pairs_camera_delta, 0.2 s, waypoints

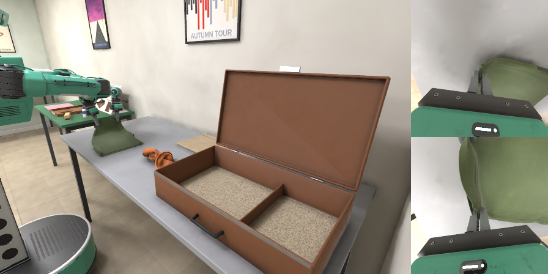R -782 -94 1599, 18 91 36, 70 14 -70, 5. L -675 -132 1694, -2 98 18, 71 14 -69, 6. Base. Camera 1345, -1 -94 -35

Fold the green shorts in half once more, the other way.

R: position x=+19 y=-31 z=-32 rotation rx=+1.2 ry=-0.5 rz=+1.2 grip=-3 | L: position x=+19 y=-32 z=-32 rotation rx=+1.2 ry=+0.0 rz=+1.4 grip=-2 | base forward=+0 left=+0 turn_left=+0.0
